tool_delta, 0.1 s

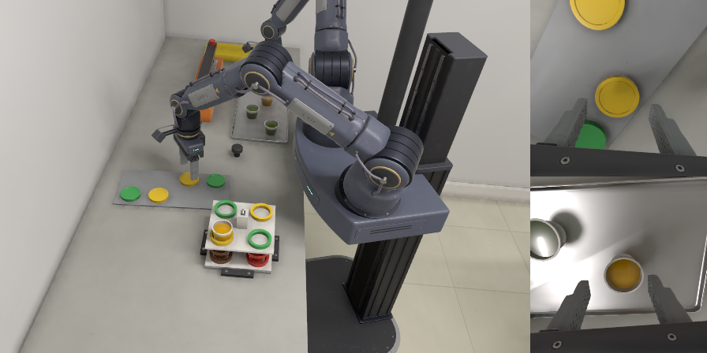R 81 887 1536, 0 100 -1, 1 1 100, 62. L -150 909 1086, 0 100 0, -49 0 87, 66. Base. Camera 962, 5 65 76, 100 -8 0

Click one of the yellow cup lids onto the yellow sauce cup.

R498508500499500500500 L500500500 B500500500
